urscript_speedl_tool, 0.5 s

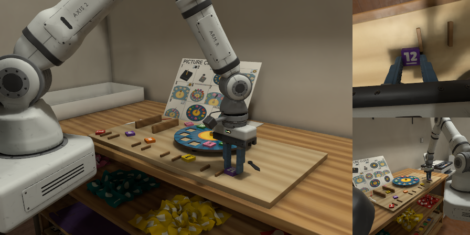R 146 365 792, 1 100 1, -66 0 75, 31. Base. Camera 1201, -1 27 96, 100 3 0

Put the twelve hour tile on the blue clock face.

speedl(in_tool([-0.014, 0.012, -0.082, 0.00, 0.00, -0.19]), a=5)
rq_move(206)
set_base([0.000, 0.000, 0.000])
